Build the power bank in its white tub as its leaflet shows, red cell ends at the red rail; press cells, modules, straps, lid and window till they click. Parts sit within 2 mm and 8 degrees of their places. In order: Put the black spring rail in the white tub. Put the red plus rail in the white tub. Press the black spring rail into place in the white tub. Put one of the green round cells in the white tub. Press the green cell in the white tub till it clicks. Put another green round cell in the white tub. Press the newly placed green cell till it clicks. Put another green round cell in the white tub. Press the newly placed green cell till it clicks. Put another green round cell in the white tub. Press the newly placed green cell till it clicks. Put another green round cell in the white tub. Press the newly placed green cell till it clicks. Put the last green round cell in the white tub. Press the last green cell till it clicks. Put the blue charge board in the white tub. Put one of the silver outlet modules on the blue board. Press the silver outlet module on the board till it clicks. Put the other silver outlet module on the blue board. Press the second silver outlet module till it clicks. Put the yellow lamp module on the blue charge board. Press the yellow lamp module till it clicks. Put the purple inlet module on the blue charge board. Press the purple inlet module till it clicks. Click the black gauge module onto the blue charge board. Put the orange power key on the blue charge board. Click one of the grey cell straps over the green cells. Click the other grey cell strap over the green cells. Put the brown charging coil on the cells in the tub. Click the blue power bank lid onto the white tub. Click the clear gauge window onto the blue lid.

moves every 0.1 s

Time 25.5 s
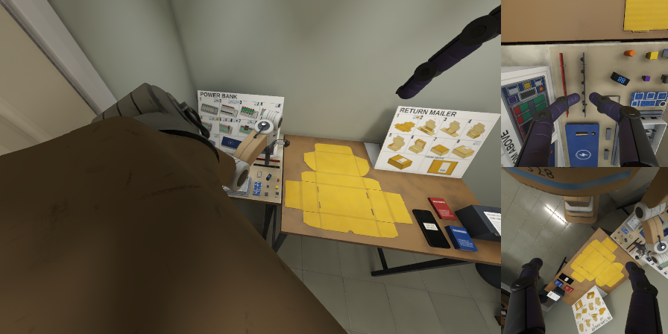C552 R551523277500600500451500587126t500426646i500574647e544477210 L523660382500600500484500401013t500515646i500486647e486603323 E560552

L501500499
hold
hold
hold
L499501499
L499504499
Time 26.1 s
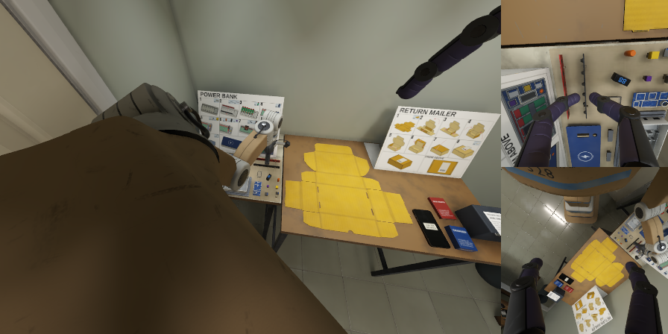C552 R551523277500600500451500587126t500426646i500574647e544477210 L523660382500600500484500401013t500515646i500486647e487603324 E560552

L499508498
L500512498
L499513498
L499511499
L499506498
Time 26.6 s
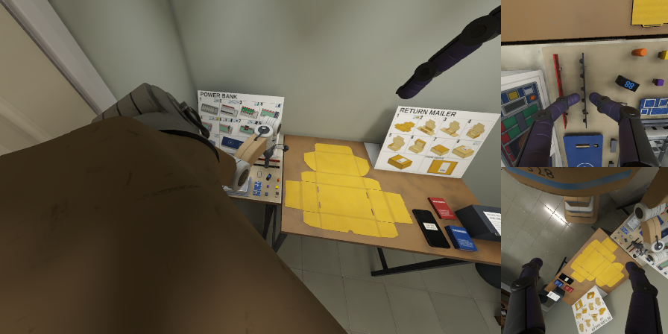C552 R551523277500600500451500587126t500426646i500574647e544477210 L523666382500600500484500401013t500515646i500486647e487603324 E560552

L500500499
hold
Lt500496500i500505500
hold
Lt500496500i500505500
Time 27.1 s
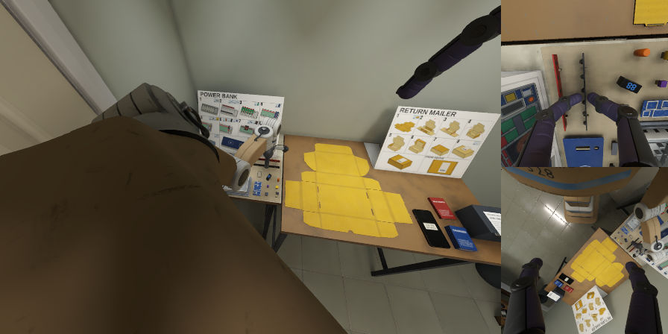C552 R551523277500600500451500587126t500426646i500574647e544477210 L523668382500600500484500401007t500512646i500489647e487603324 E560552

Lt500496500i500505500
Lt500496500i500505500
Lt500496500i500505500
Lt500499500i500502499
Lt500497498i500507496
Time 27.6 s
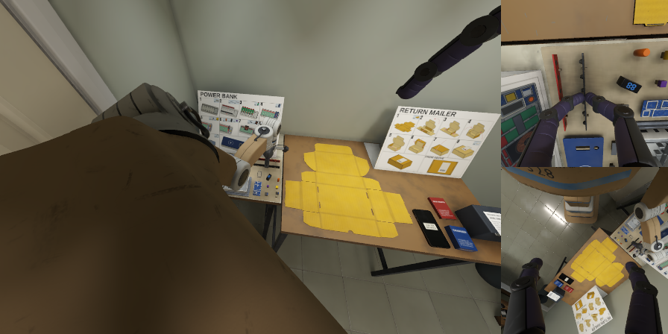C552 R551523277500600500451500587126t500426646i500574647e544477210 L523667382500600500484500401000t500509646i500493647e487603324 E560552

Lt500494497i500510495
hold
hold
L499494498
L499489498
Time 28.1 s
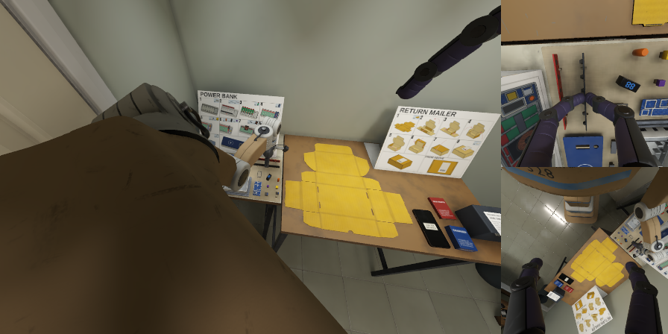C552 R551523277500600500451500587126t500426646i500574647e544477210 L523666382500600500484500401000t500508646i500494646e487603323 E560552

L500482499
L497476497
L482478488
L466483478501500500500
L456490471502500500500
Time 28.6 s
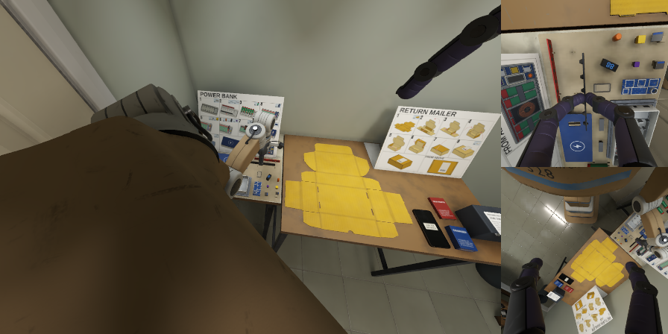C552 R551523277500600500451500587126t500426646i500574647e544477210 L515657377501600501484501401000t500508646i500494646e481607318 E560552

L451497468502500500500
L449501467
L449503467501500501500
L449503468502500501500
L450502469502500501500
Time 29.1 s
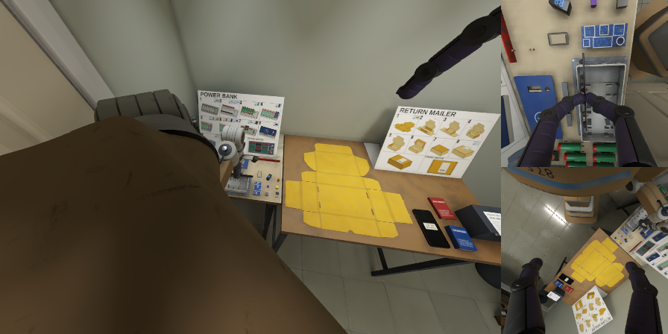C552 R552523277500600500451500587126t500426646i500574647e545477210 L486658360502600506484506401000t500508646i500494646e467612295 E560552

L456502472
L463502476501500501500
L474501483
L484500489
L493499495
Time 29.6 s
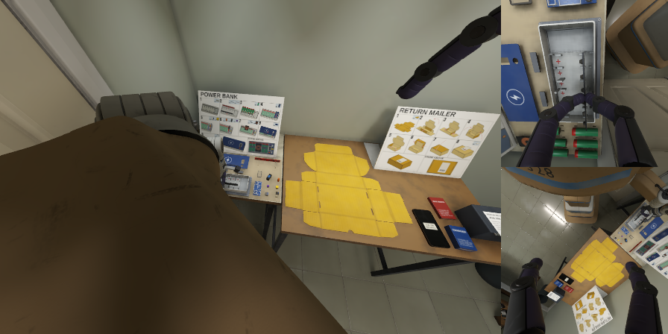C552 R552523277500600500451500587126t500426646i500574647e545477211 L471659351501600507484507402000t500508646i500494646e466611280 E560552

L497499497
hold
hold
hold
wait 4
L501499500501500499500
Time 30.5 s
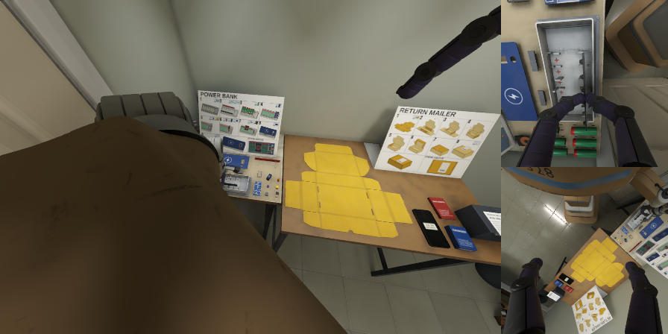C552 R552523277500600500451500587126t500426646i500574647e545477211 L471659351501600507484507402000t500508646i500494646e465610280 E560552

hold
hold
hold
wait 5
Le489500503
Le480500506
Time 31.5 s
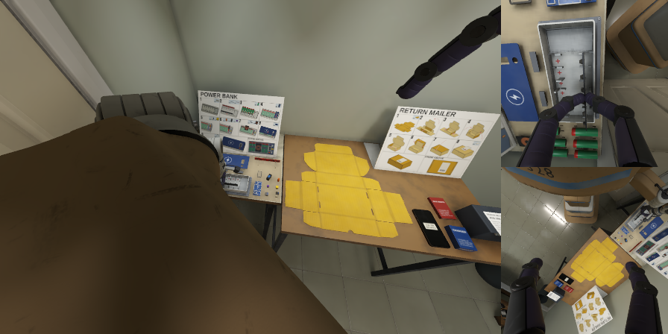C552 R552523277500600500451500587126t500426646i500574647e545477211 L471659351502600507484508402000t500508646i500494646e464610280 E560552

Le478499507
Le479499509
Le480498511
Le482498510
L499498496
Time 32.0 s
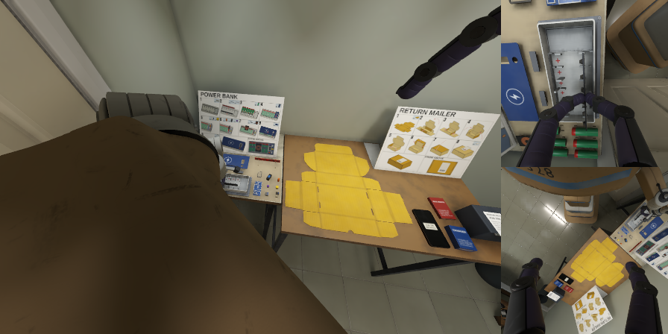C552 R552523277500600500451500587126t500426646i500574647e545477211 L471659351501600508484508402000t500508646i500494646e453610284 E560552

L499499493501500500500
L500499490502500499500
L500499490503500499500
L500501493
L499504497
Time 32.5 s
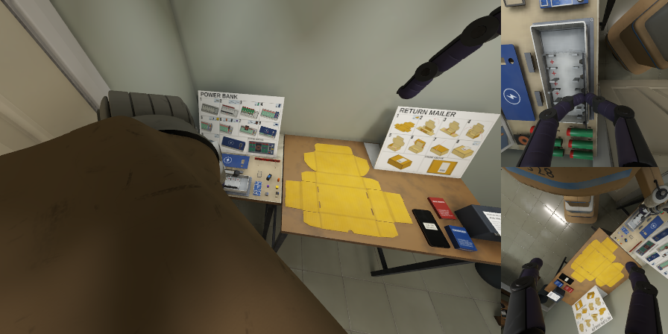C552 R552523277500600500451500587126t500426646i500574647e545477211 L471660348502599511484511402000t500508646i500494646e453609279 E560552

L500504499
L500503500
L499501500
L498500499
L499500499
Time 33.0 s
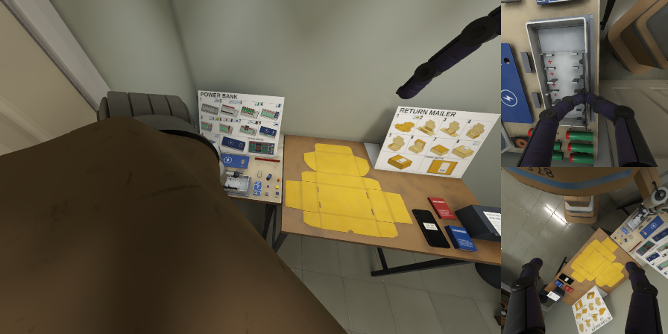C552 R552523277500600500451500587126t500426646i500574647e545477211 L471662348502599511484511402000t500508646i500494646e455609278 E560552

hold
L499499499
hold
hold
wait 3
Lt500494497i500507497
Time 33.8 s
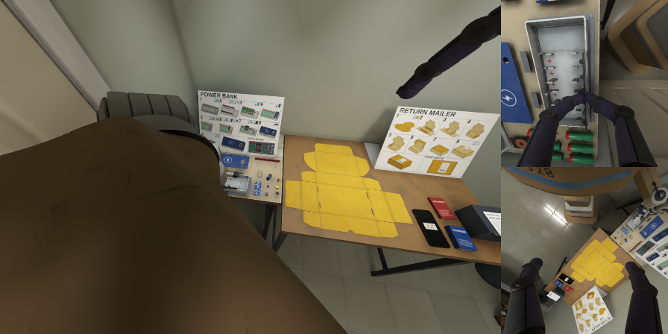C552 R552523277500600500451500587126t500426646i500574647e545477211 L471662348502599510484511402000t500508645i500494646e455609279 E560552

Lt500497499i500504499
Lt500501500i500499500
Lt500503500i500498500
Lt500504500i500496500
Lt500506500i500493500
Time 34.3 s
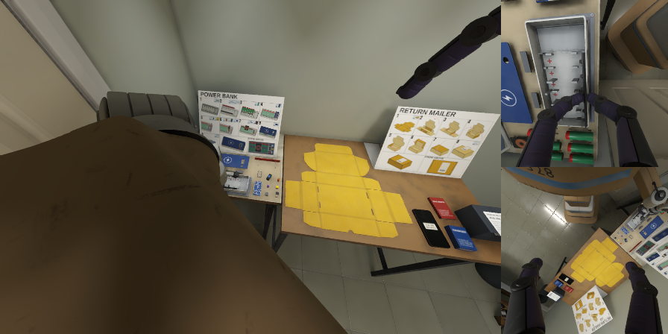C552 R552523277500600500451500587126t500426646i500574647e545477211 L471662348502599510484511402005t500512646i500491647e455609279 E560552

Lt500504500i500494500
hold
hold
hold
L500497499
L501494500
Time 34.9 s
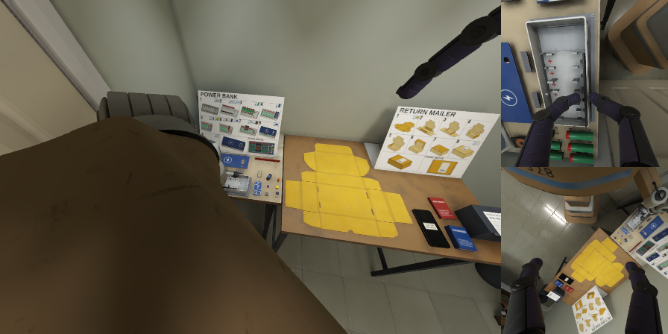C552 R552523277500600500451500587126t500426646i500574647e545477211 L471661348502599511484511402013t500515646i500486647e455609279 E560552

L508490506
L517488514499500500500
L529490524
L539494531498500500500
L544497535497500500500
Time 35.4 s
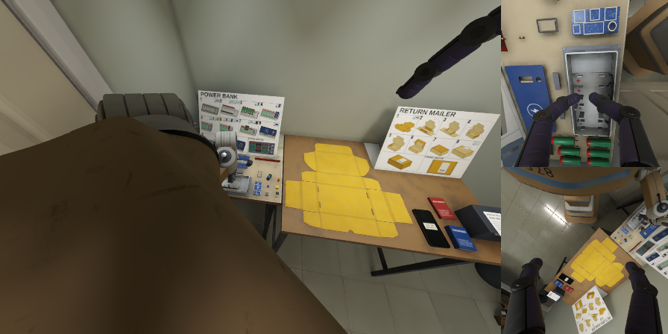C552 R552523277500600500451500587126t500426646i500574647e545477211 L486658360501600508484508402013t500515646i500486647e454611295 E560552

L546499537497500500500
L546499537498500500500
L545499537498500500500
L546500537498501499500
L545500535498501499500
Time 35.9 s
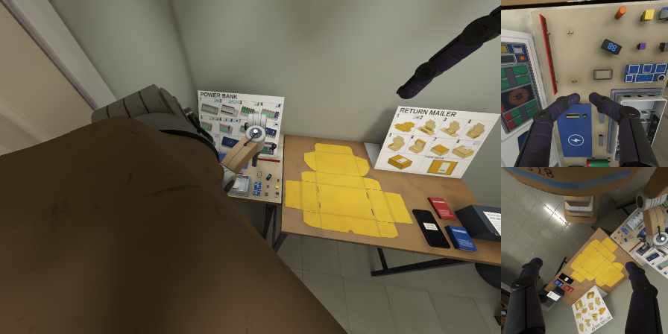C552 R552523277500600500451500587126t500426646i500574647e544477210 L511659380500600502484502401013t500515646i500486647e476607319 E560552

L541500532
L534500527500500499500
L523499518500500499500
L514498510
L507498503
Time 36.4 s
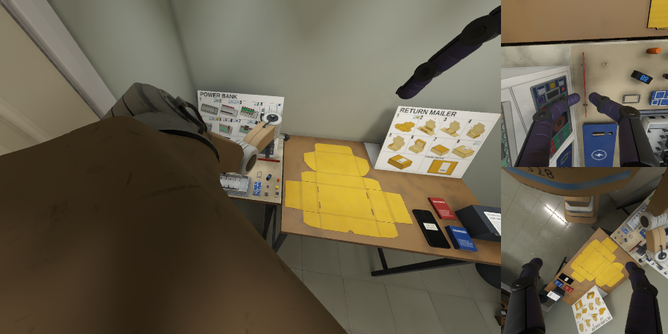C552 R551523277500600500451500587126t500426646i500574647e544477209 L524660392500600500484500401013t500515646i500485647e493596332 E560552

hold
L500498498500500500500
hold
hold
hold
hold
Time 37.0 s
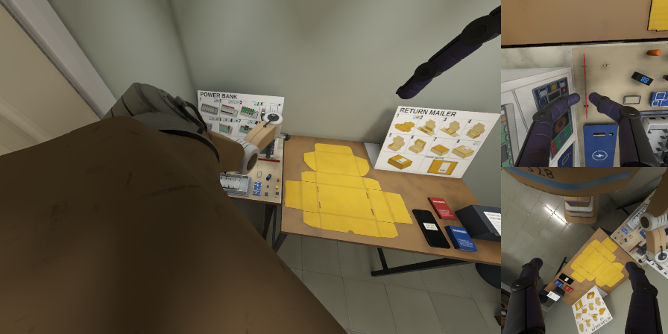C552 R551523277500600500451500587126t500426646i500574647e544477210 L525660392500600500484500401013t500515646i500485647e494595332 E560552

hold
hold
L499498497
hold
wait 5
L499501498
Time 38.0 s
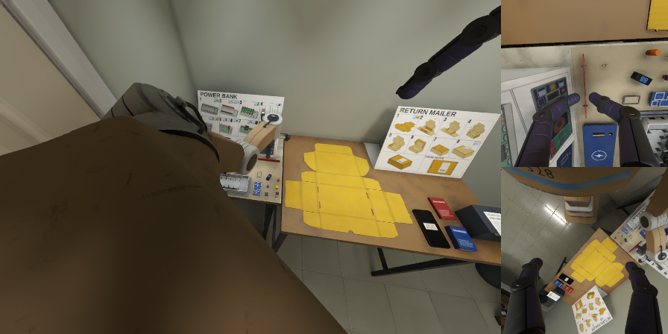C552 R551523277500600500451500587126t500426646i500574647e544477210 L525660391500600500484500401013t500515646i500485647e494595332 E560552

L499504497
L499508497
L498511496
L498512497
L499511498t500496501i500505500
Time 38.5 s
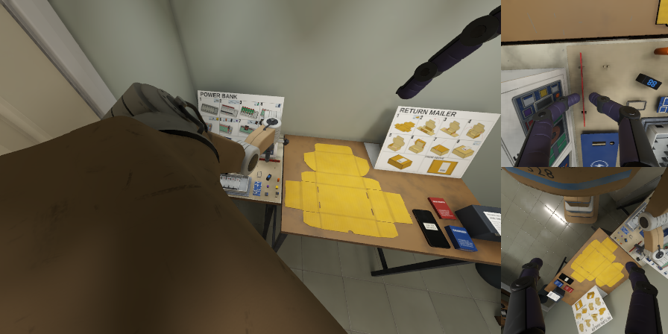C552 R551523277500600500451500587126t500426646i500574647e544477210 L524666391500600499484499401012t500515646i500486647e494596332 E560552

L500506499
L500500500t500495500i500505500
L500497501t500494500i500505500
Lt500494500i500505500
L499498499t500499499i500502499
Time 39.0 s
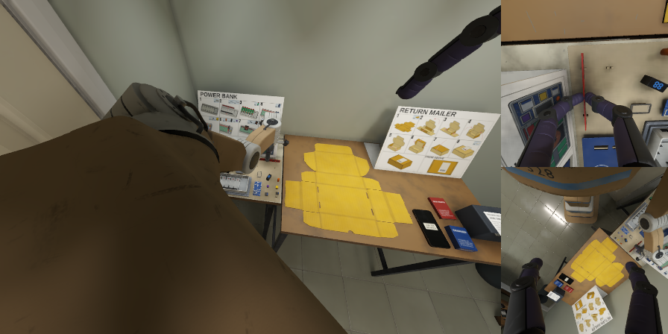C552 R551523277500600500451500587126t500426646i500574647e544477210 L525667391500600500484500401000t500507647i500492647e495595332 E560552

Lt500497498i500507497
Lt500494496i500510495
hold
Lt500493497
Lt500494498
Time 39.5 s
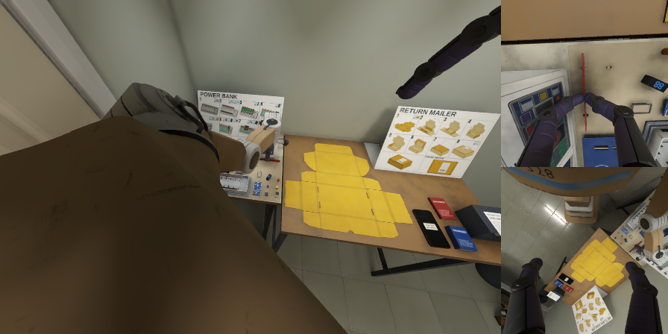C552 R551523277500600500451500587126t500426646i500574647e544477210 L524668392500600500484500401000t500507645i500493646e495594332 E560552

L499497498
L499494498
L500489498
L500481499
L495476497
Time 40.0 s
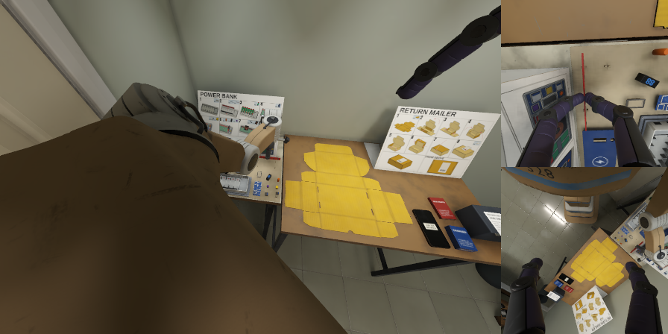C552 R551523277500600500451500587126t500426646i500574647e544477210 L524662392500600500484500401000t500507646i500493646e494595332 E560552

L478478489
L460483480500500500500
L447491474501500500500
L442498472
L440502471500500500500
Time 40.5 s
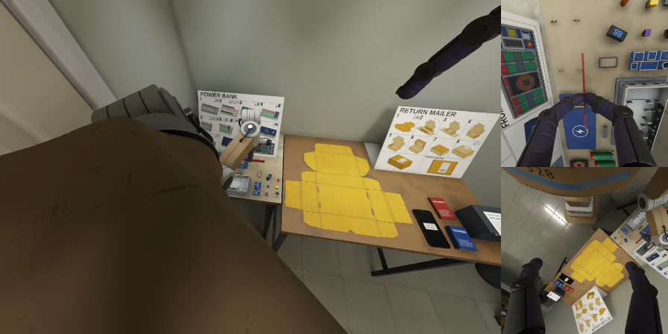C552 R551523277500600500451500587126t500426646i500574647e544477210 L500657381501600502484502401000t500507646i500493646e475606321 E560552

L440503471
L445503473500500501500
L453503477
L465502484500500501500
L479501490e490500491
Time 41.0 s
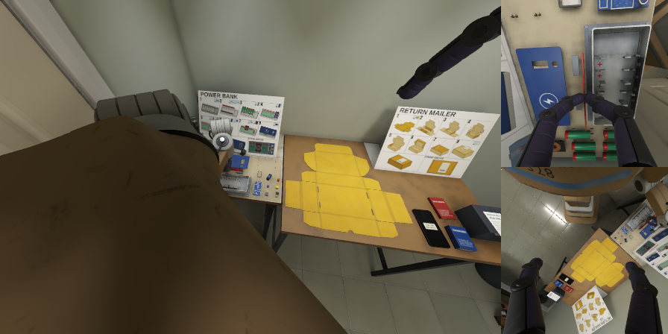C552 R552523277500600500451500587126t500426646i500574647e545477210 L476659370501600503484503401000t500507646i500493646e462611305 E560552

L490500494
hold
hold
hold
hold
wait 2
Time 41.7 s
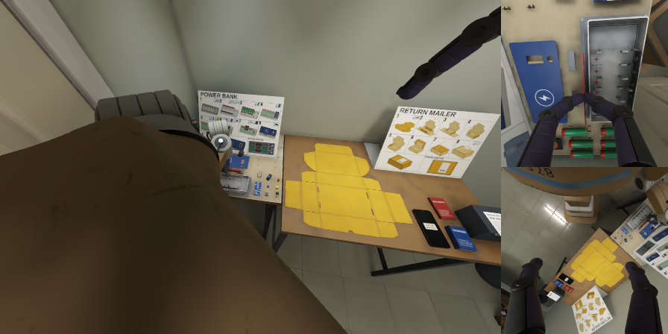C552 R552523277500600500451500587126t500426646i500574647e545477210 L474659369500600502484502401000t500507646i500493646e460611304 E560552

hold
hold
L500498500
hold
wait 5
L500499496498500500500
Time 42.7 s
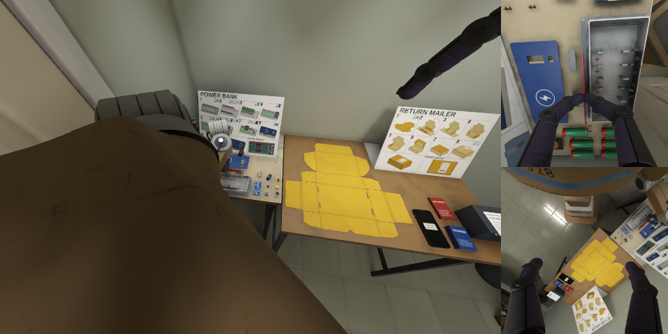C552 R552523277500600500451500587126t500426646i500574647e545477210 L475659370500600502484503401000t500507646i500493646e460611305 E560552

L500499494496500500500
L499499493495500500500
L499500492494500500500
L499501494
L499502497
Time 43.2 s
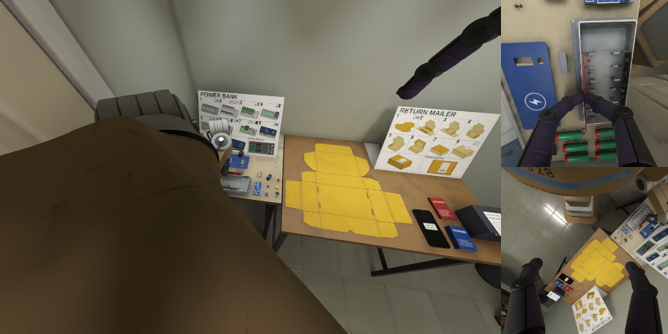C552 R552523277500600500451500587126t500426646i500574647e545477210 L474660366500600494484494402000t500507646i500493646e460610306 E560552

L499503498
L500503499
L499502498
hold
L498500498
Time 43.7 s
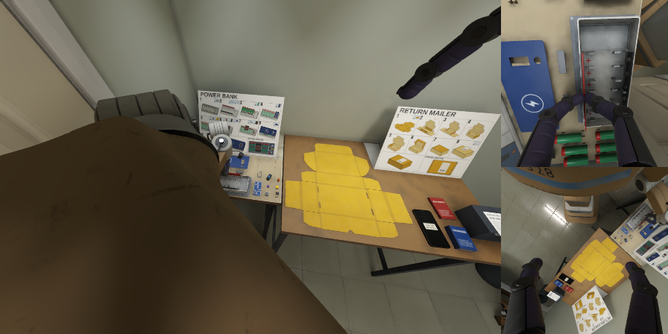C552 R552523277500600500451500587126t500426646i500574647e545477210 L474662366500600494484494402000t500507646i500493646e461611305 E560552

hold
L499499498
hold
hold
hold
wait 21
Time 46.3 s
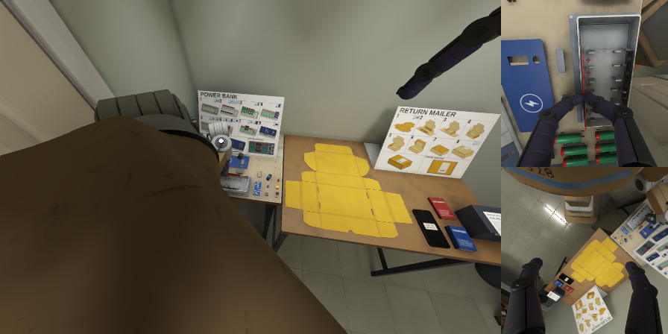C552 R552523277500600500451500587126t500426646i500574647e545477210 L474662366500600494484494402000t500507646i500493646e461611305 E560552

hold
hold
hold
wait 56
Lt500495498i500506498
Lt500498499i500502499
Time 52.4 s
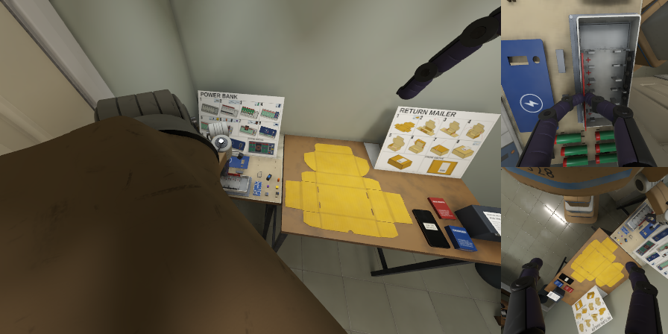C552 R552523277500600500451500587126t500426646i500574647e545477210 L474662366500600494484494402000t500507646i500493647e461611305 E560552

Lt500501500i500499500
Lt500503500i500497500
Lt500505500i500495500
Lt500507500i500494500
Lt500505500i500496500
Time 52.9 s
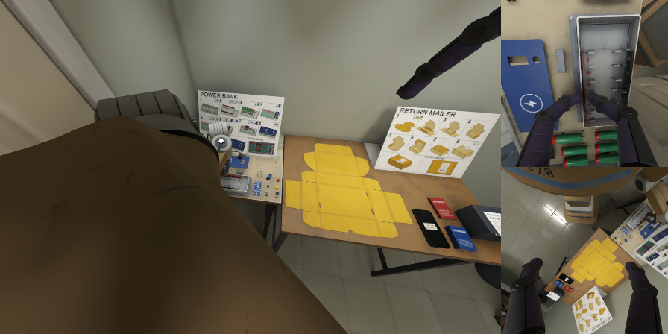C552 R552523277500600500451500587126t500426646i500574647e545477210 L474662366500600494484494402010t500514646i500487647e461611305 E560552

hold
hold
hold
L500495499
L499491496
L498488485502500500500
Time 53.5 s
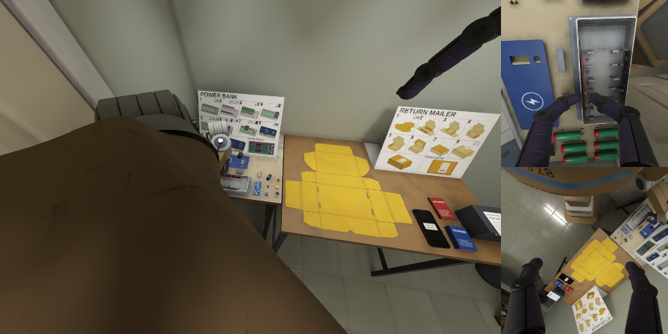C552 R552523277500600500451500587126t500426646i500574647e545477210 L473660365500600495484495401013t500515646i500486647e460611305 E560552

L497487473504500500500
L496491473504500500500
L497497479503500500500
L499500488
hold
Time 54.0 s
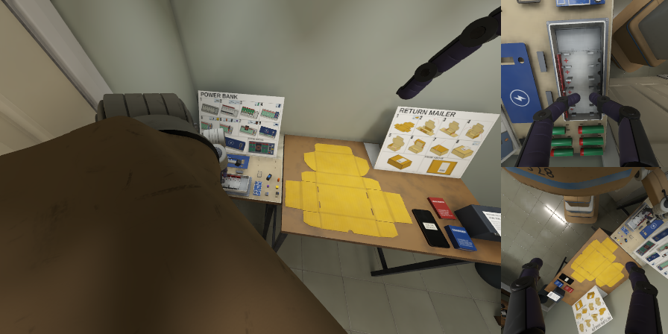C552 R552523277500600500451500587126t500426646i500574647e545477211 L472657356500600500483500401013t500515646i500486647e454611294 E560552

hold
hold
hold
hold
hold
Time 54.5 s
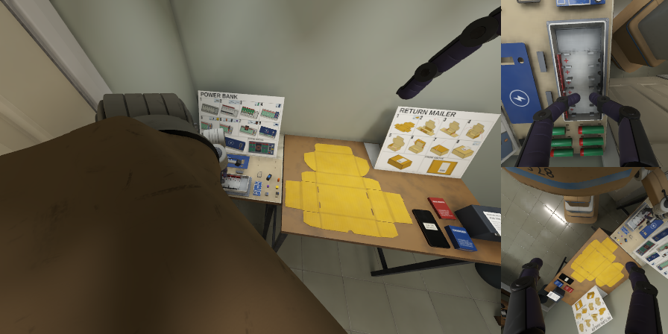C552 R552523277500600500451500587126t500426646i500574647e545477210 L472658356500600500483500401013t500515646i500486647e454610293 E560552

Li500499500
Lt500508503i500491503
Lt500525506i500472506
Lt500544504i500456503
Lt500547497i500452497
Li500466494
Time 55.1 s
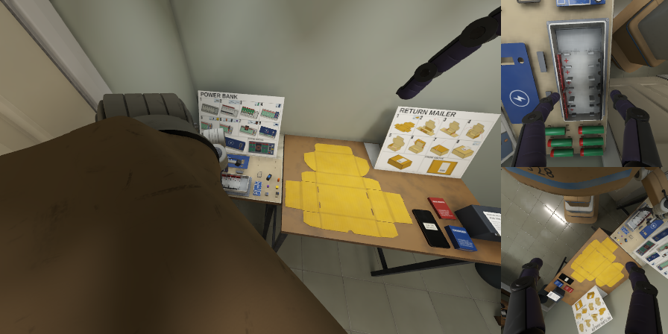C552 R552523277500600500451500587126t500426646i500574647e545477210 L472658356500600500483500401098t500558651i500444652e454611293 E560552

Lt500518495
hold
hold
L499498495t500493500i500505500
L498498490t500486500i500512500
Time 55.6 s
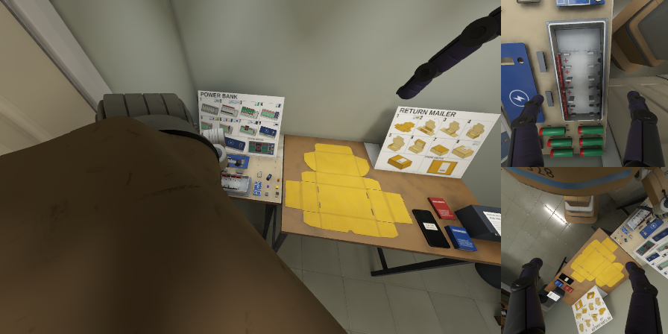C552 R552523277500600500451500587126t500426646i500574647e545477210 L472657355500600500483500401126t500574646i500428647e454610293 E560552

L497503485i500511500
L496508482t500491499i500510499
L497508485t500493500i500510500
L498506490t500494500i500511500
Lt500494500i500511500
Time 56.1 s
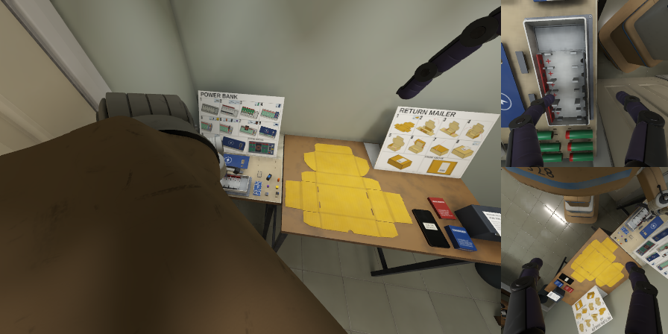C552 R552523277500600500451500587126t500426646i500574647e545477211 L471661348500600500483500401094t500557646i500446647e453610285 E560552

Lt500494500i500511498
Lt500493500i500511493
Lt500492500i500512487
Lt500492497i500512486
Lt500492494i500511491
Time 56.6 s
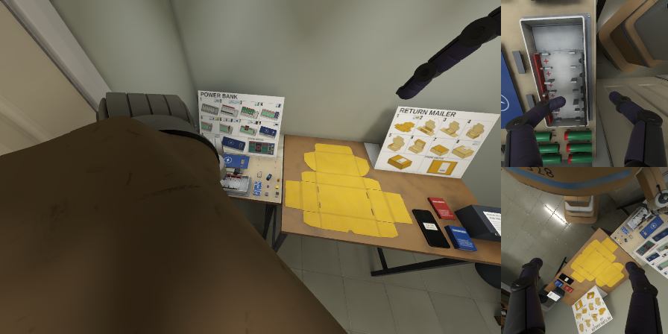C552 R552523277500600500451500587126t500426646i500574647e545477210 L471661348500600500483500401062t500545645i500466635e453610285 E560552

Lt500492491i500511496
Lt500489488i500509499
Lt500489490i500513500
Lt500492494i500511500
Lt500494498i500506500
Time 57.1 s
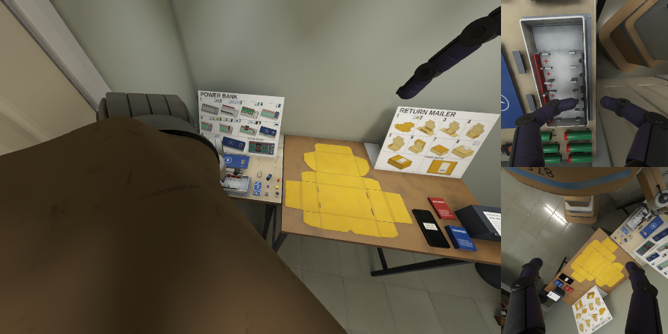C552 R552523277500600500451500587126t500426646i500574647e545477210 L471661348500600500483500401033t500530631i500481631e453610285 E560552

Lt500495499i500504499
Lt500495500
Lt500492500
Lt500494500
Lt500495500
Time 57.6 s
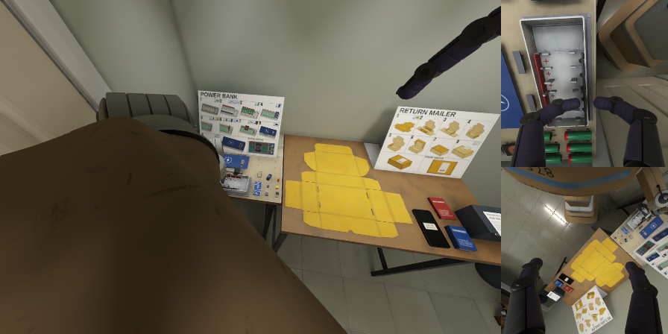C552 R552523277500600500451500587126t500426646i500574647e545477210 L471661348500600500483500401017t500520630i500487630e453610285 E560552

Lt500496500
Lt500496500
Lt500499499i500503499
Lt500496497i500508496
Lt500498499i500503499
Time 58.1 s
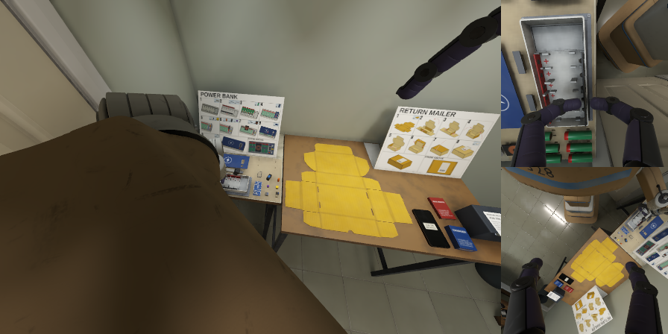C552 R552523277500600500451500587126t500426646i500574647e545477210 L471661348500600500483500401009t500515629i500490629e453610285 E560552

Lt500499501i500497502
hold
hold
L500503498
L500507498i500499500
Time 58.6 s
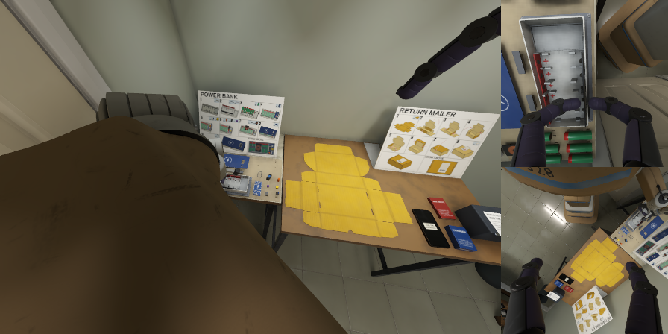C552 R552523277500600500451500587126t500426646i500574647e545477210 L471662348500600500483500401010t500514630i500487631e454610285 E560552

L500508499
L500508499
hold
L500500499
L499499499
Lt500495500i500505500
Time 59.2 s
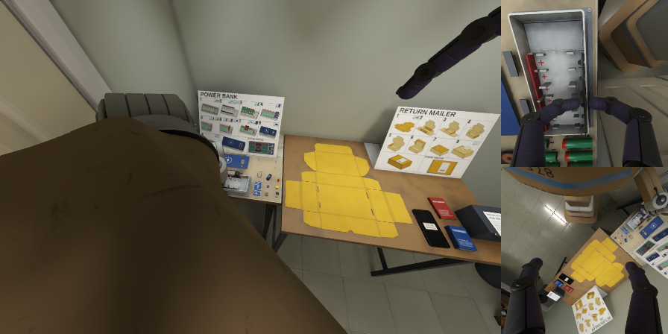C552 R552523277500600500451500587126t500426646i500574647e545477210 L471666348500600500484500401011t500514630i500486631e456610284 E560552

hold
Lt500495500i500505500
Lt500496500i500506500
Lt500497500
Lt500501500i500501499
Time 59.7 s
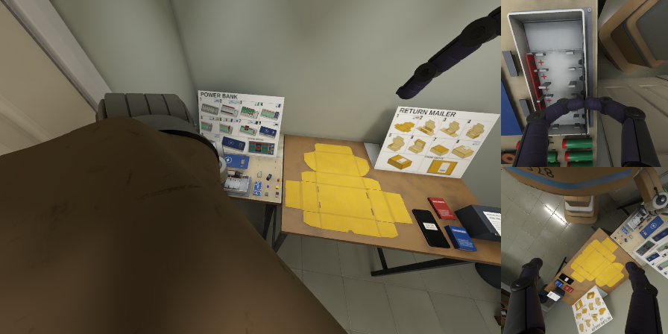C552 R552523277500600500451500587126t500426646i500574647e545477211 L471666348500600500483500401000t500507630i500493631e456610284 E560552

Lt500499498i500504497
Lt500498498i500505497
Lt500496498i500506497
hold
Lt500495497i500507496
L500498499i500508495
L500496499
